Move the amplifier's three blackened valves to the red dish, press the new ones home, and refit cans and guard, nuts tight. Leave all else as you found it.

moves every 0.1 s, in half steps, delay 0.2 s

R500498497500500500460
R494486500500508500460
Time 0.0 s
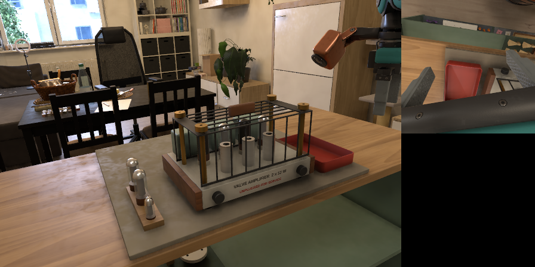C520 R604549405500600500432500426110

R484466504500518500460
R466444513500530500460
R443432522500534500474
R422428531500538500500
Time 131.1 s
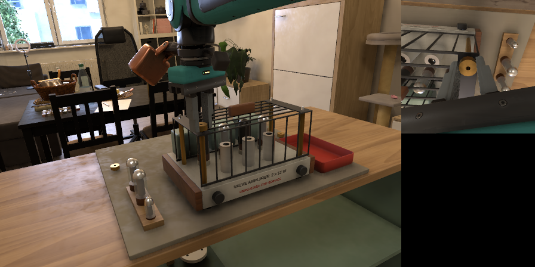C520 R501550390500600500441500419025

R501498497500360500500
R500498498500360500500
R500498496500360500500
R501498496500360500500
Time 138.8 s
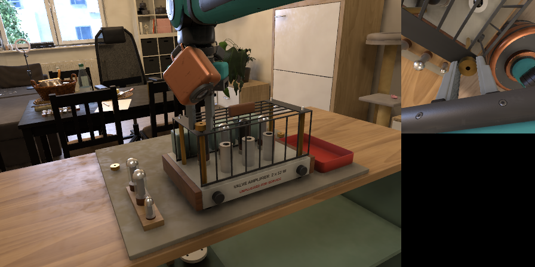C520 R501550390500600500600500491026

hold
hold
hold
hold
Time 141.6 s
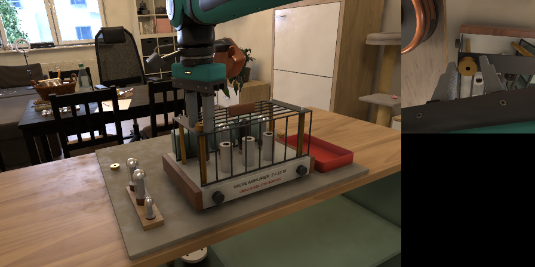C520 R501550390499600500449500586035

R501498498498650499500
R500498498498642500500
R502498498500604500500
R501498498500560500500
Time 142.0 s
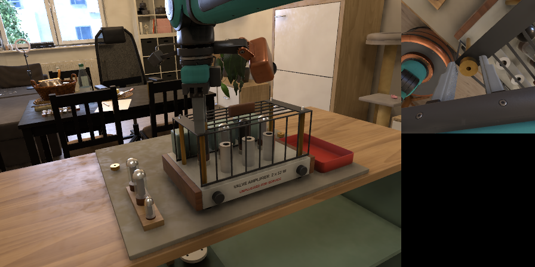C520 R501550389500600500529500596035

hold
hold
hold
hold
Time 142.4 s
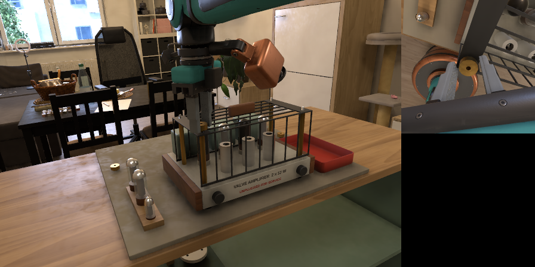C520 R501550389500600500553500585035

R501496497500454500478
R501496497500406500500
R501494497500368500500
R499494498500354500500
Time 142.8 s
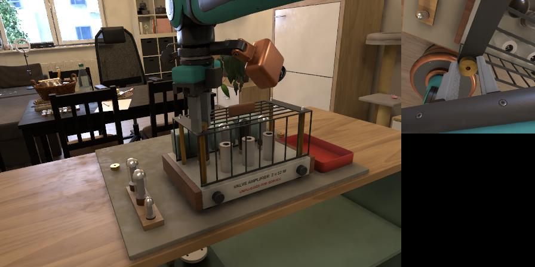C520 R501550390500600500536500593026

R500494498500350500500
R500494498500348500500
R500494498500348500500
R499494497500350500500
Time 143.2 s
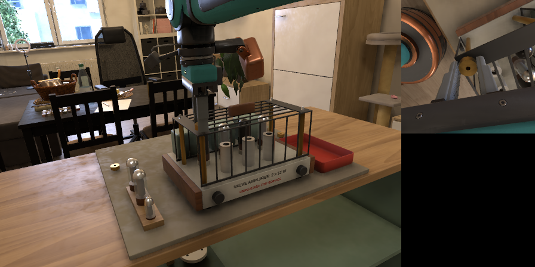C520 R501550390500600500457500590026

R500494497500350500500
R500494497500350500500
R501494497500348500500
R499494496500348500500
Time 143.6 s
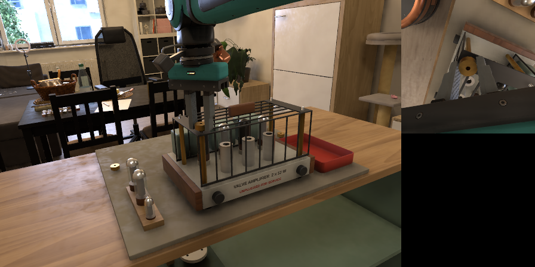C520 R501550390500600500404500529026

R500494496500348500500
R501494496500350500500
R499494496500350500500
R499494497500350500500
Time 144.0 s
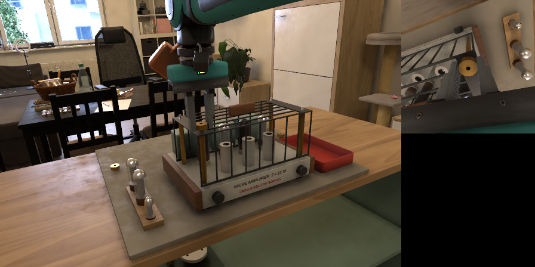C520 R501550390500600500415500448026

R500494497500348500500
R501494497500348500500
R501494497500348500500
R500494498500350500500
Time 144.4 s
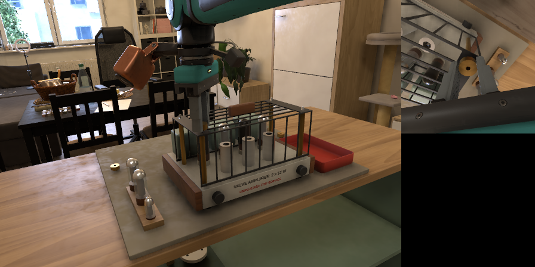C520 R501550390500600500481500402026

R500494496500350500500
R500494498500350500500
R501494498498348499500
R501498498498348499500
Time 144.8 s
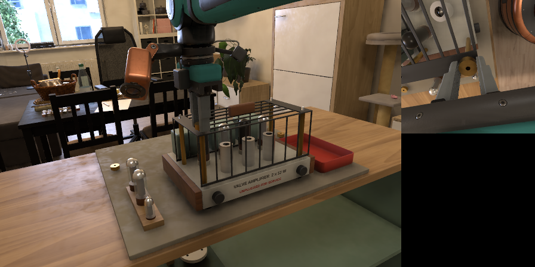C520 R501549389499600501560501420026

R500498497499348498500
R501498497500356500500
R501494498502396499500
R500492498502442498500
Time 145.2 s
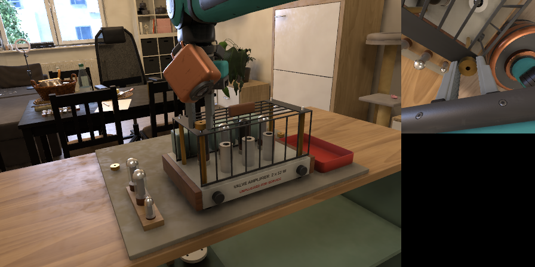C520 R501549389499600499600501491026

hold
hold
R500496498500498500500
hold
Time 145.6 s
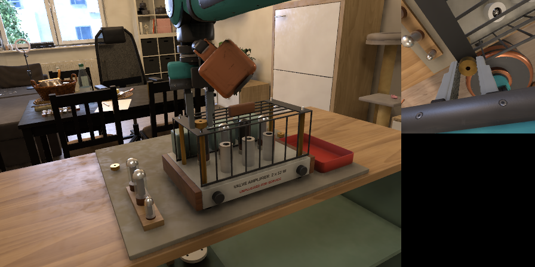C520 R501549390500600500599500516026

hold
hold
R500480498500510500500
R494464501500520500500
R471456516500530500500
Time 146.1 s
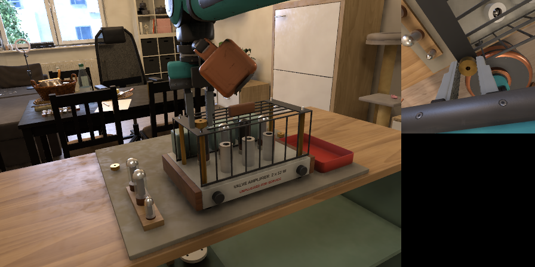C520 R501548390500600500599500517026

R445462533500536500500
R419490551500540500500
R402518563500542500500
R393542566500544502500
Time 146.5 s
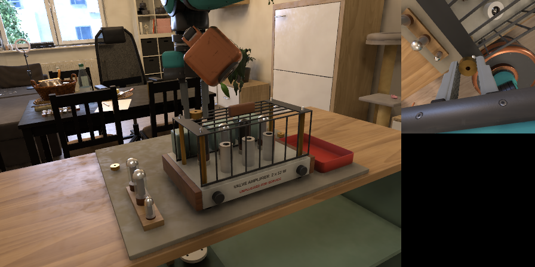C520 R496543393501600500600499500026

R391552567500544502500
R393558568500544502500
R391560567502542502500
R392564569502542501500
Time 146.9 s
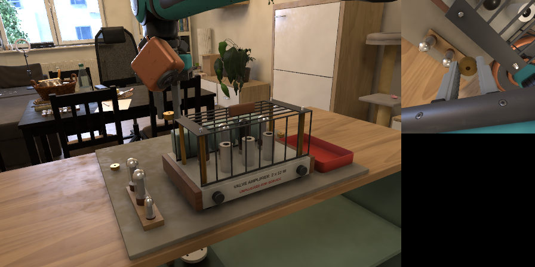C520 R480549403501600499597499476026

R394564567501542502500
R395568566501544502500
R398574564501544502500
R403584560501544502500
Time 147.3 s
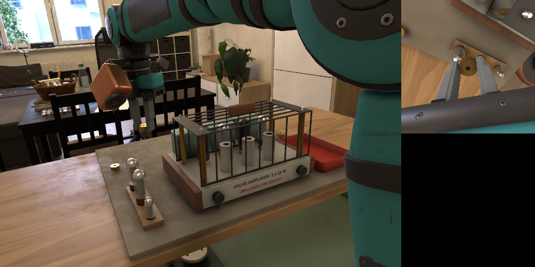C520 R463559415501600499589499454026

R411592554501544502500
R423604547501542502500
R437610539501542502500
R457608527501542501500
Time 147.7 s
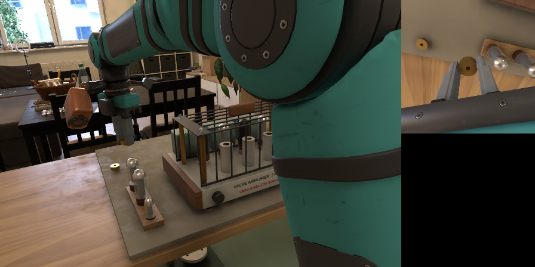C520 R447572424501600499575499434026

R474596516501544501500
R488576505502540501500
R497556500502536501500
R498540499502524501500
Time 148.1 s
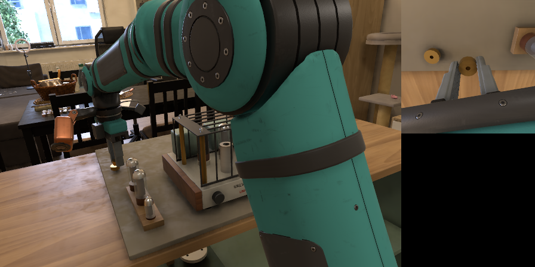C520 R440589429500600499557499418026

R501526498
R501514498
hold
hold
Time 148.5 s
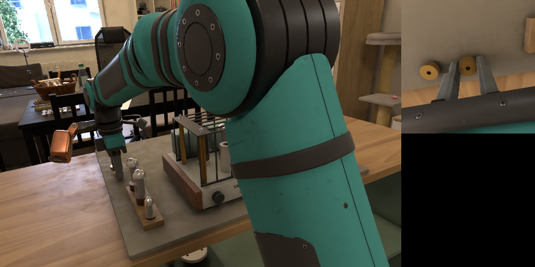C520 R440596429500600500546500411026

hold
R499498497500500500512
hold
hold
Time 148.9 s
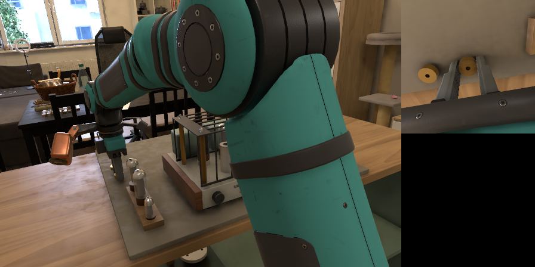C520 R440597429500600500546500411028

hold
R501492498
R501470498
R504440497
R511406497
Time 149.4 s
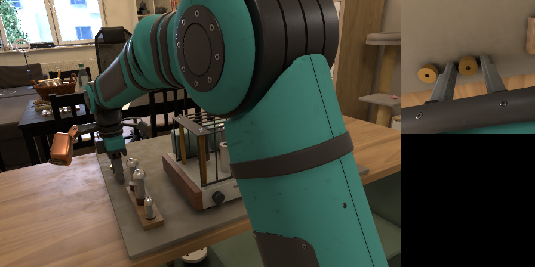C520 R440597429500600500546500411038

R521382495
R538368492500502500500
R555368490
R576374488
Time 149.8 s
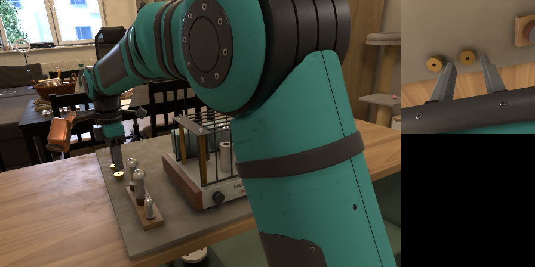C520 R442583429500600500546500411038

R590384487
R602394485
R612406483
R619414482
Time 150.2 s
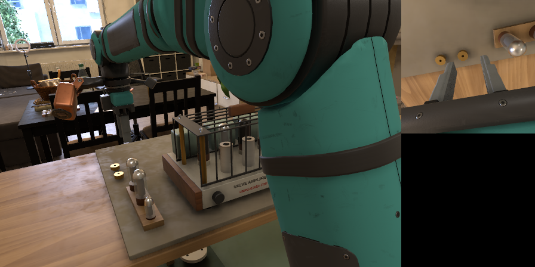C520 R453563428499600500545500411038

R625422481
R629430481
R632436480501502498500
R634442479
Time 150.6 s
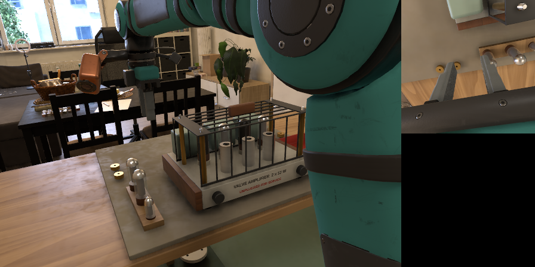C520 R472550425499600500545500411038

R637444478
R636444479
R638448480
R639456478
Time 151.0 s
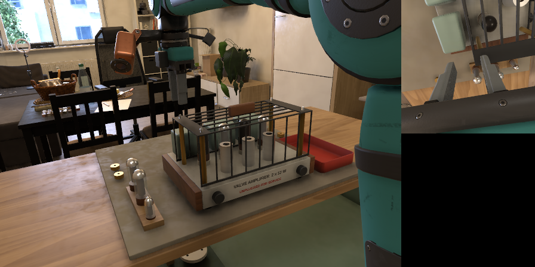C520 R493541422499600500544501410038

R638474480
R624510480498502499500
R602548484
R566572488
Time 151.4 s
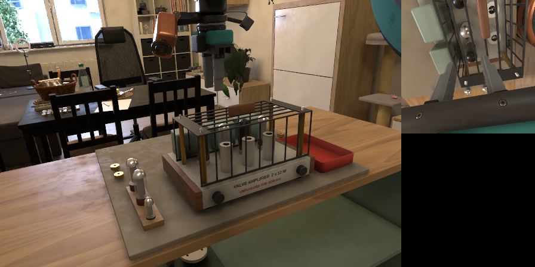C520 R515535419499600500544501410038

R535576493
R513564496
R504548497
R500528496
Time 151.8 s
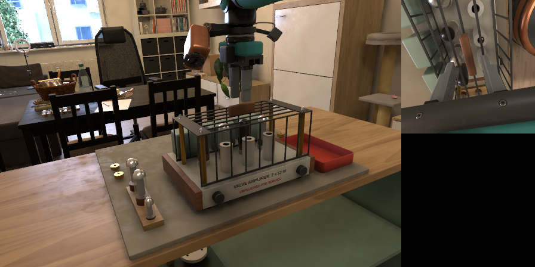C520 R526545418499600499544500410038

hold
hold
hold
hold
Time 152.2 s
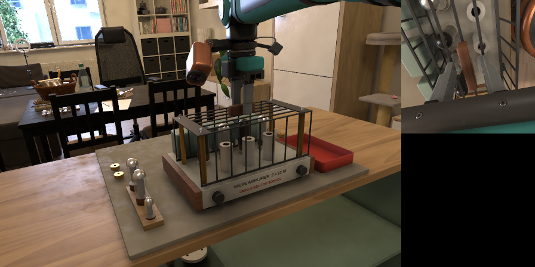C520 R526551418500600500544500410038

R501496498500500500462
hold
hold
hold
R499498497
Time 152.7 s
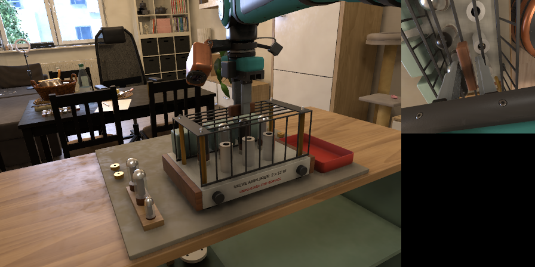C520 R526551418500600499544500410014

hold
R499492497
R499480497
R499462497
R502440496
R501414498503500499500
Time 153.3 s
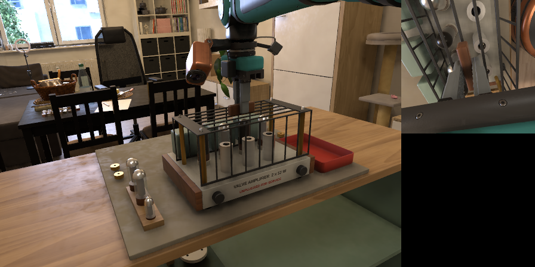C520 R526549418500600499544499410014

R501386498
R499364497
R499350497
R494352508
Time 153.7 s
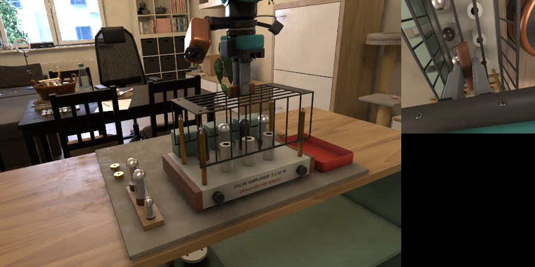C520 R526534418500600500544500410014

R486362529
R470392561
R455434594
R443474617
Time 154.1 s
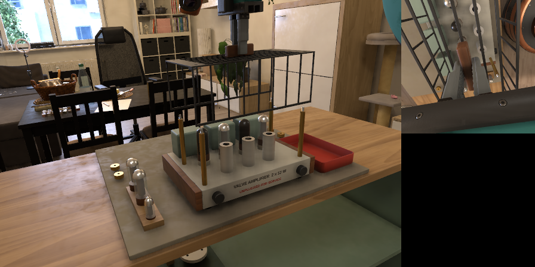C520 R524512422500600500544500410014

R438506628500500500500
R436526627
R437538625
R438548623
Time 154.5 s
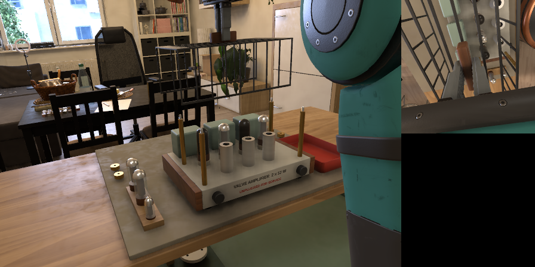C520 R515510442500600500543500410014

R442558621
R445574613
R449588602
R456604586
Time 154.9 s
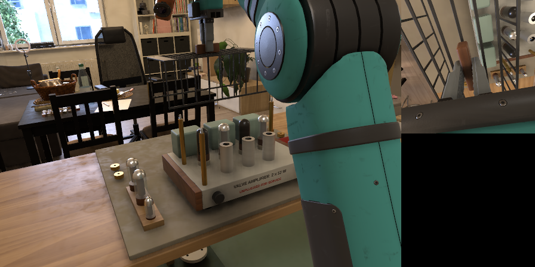C520 R505520461500600500543500410014

R464618569
R474628550
R484634532
R493624514
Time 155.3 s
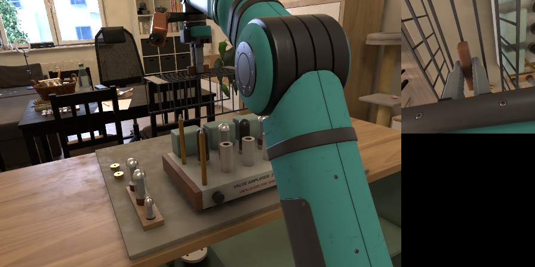C520 R499538474500600500543500410014

R498606504
R499574497
R500540496
hold
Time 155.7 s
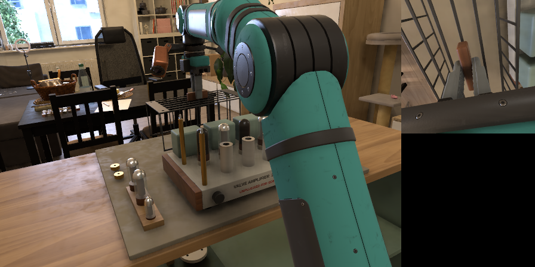C520 R498557477500600500543500410014

hold
hold
hold
R501510498
R501524498
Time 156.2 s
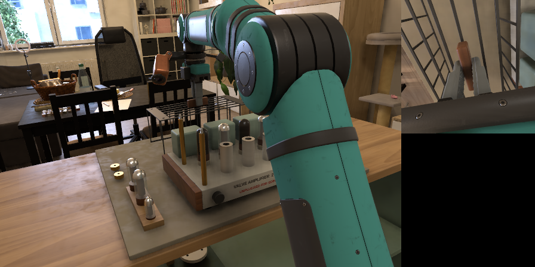C520 R498559477500600500543500410014

R501532498
R500530496
R500522496499500502500
R500516496
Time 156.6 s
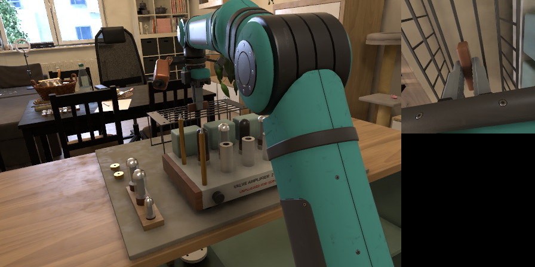C520 R498564477500600500543500410014

hold
hold
hold
hold
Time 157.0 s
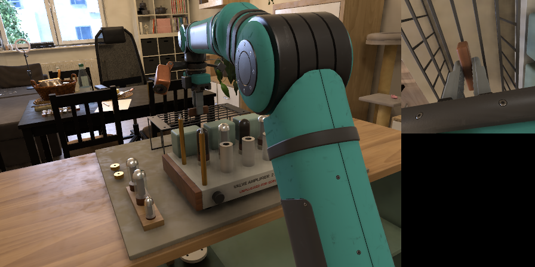C520 R498567477499600500543500410014

R501498498500500500522
hold
hold
hold
R499482497
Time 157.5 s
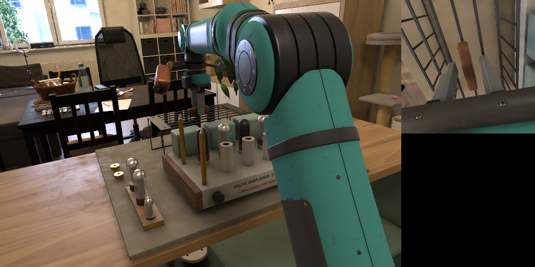C520 R498567477499600499543500410036

R499454497
R511430481500500500507
R533418456
R557424425
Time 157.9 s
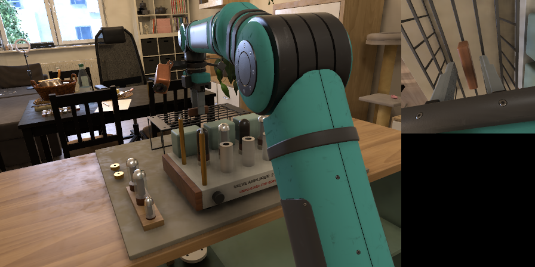C520 R498564477499600499543500410036

R575440401
R585456386
R588468381
R591474380
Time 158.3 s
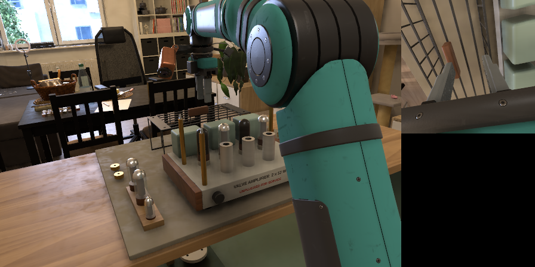C520 R506553466499600499543500410043

R591476380
R592480378501500498500
R592484378
R592498378
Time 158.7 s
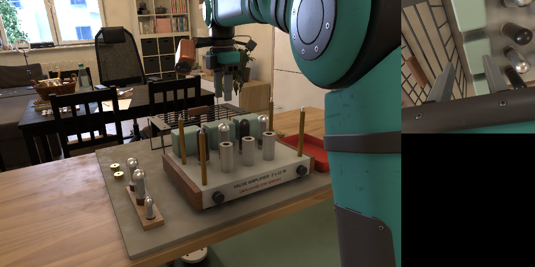C520 R521549447499600500544500410043

R590514379
R581544393
R565574412
R547592436
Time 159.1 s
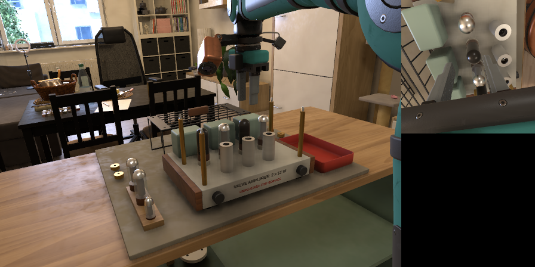C520 R535549428500600500544501410043

R527594462
R514578480
R504560491
R500538496
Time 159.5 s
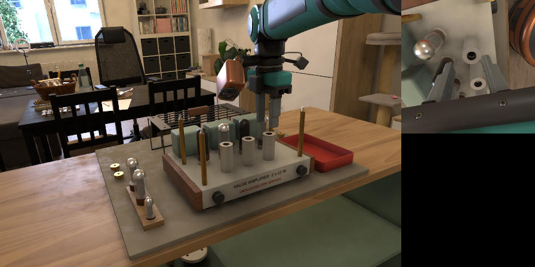C520 R543563419500600500544500410043

R499520497
hold
R501500498
hold
